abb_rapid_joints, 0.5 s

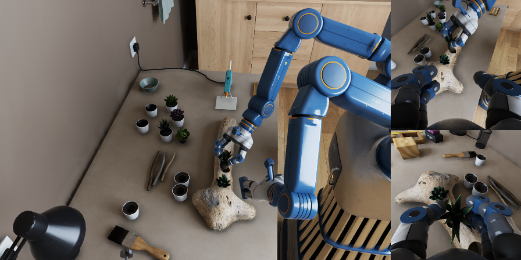R joints 0 65 10 100 135 23 -106, 568 82 136, 49 66 -57, 83 -55 7, 31, tips 0 -27 116, 15 26 117, -16 27 117. L joints -18 65 -76 114 95 96 -70, 454 249 221, 40 -69 -60, -88 -48 -3, 56, tips 0 40 116, 16 -38 117, -15 -39 117. Torso joints 220. Camera 495 864 1027, 16 -70 -69, -98 -18 -5
T_ROB_R: MoveAbsJ [0.0,64.9,9.5,99.5,135.4,22.8,-106.1], vmax, fine, tool0;
T_ROB_R: g_MoveTo 30.8;
T_ROB_R: Set_thumb [0.0,-26.9,116.3];
T_ROB_R: Set_index [15.3,25.6,117.4];
T_ROB_R: Set_middle [-15.6,27.3,117.5];
T_ROB_L: MoveAbsJ [-17.9,64.9,-76.0,114.3,95.3,96.3,-70.3], vmax, fine, tool0;
T_ROB_L: g_MoveTo 56.2;
T_ROB_L: Set_thumb [0.0,40.3,115.7];
T_ROB_L: Set_index [15.8,-38.2,117.1];
T_ROB_L: Set_middle [-15.3,-38.8,117.3];
Set_torso [220.1];

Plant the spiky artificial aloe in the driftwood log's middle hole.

T_ROB_R: MoveAbsJ [-0.9,65.9,8.8,98.4,135.7,21.0,-105.4], vmax, fine, tool0;
T_ROB_R: g_MoveTo 15.4;
T_ROB_R: Set_thumb [0.0,-24.0,115.1];
T_ROB_R: Set_index [14.9,25.4,117.4];
T_ROB_R: Set_middle [-14.7,22.9,116.1];
T_ROB_L: g_MoveTo 56.7;
T_ROB_L: Set_thumb [0.0,41.1,115.9];
T_ROB_L: Set_index [15.2,-38.2,116.6];
T_ROB_L: Set_middle [-15.2,-38.7,117.3];
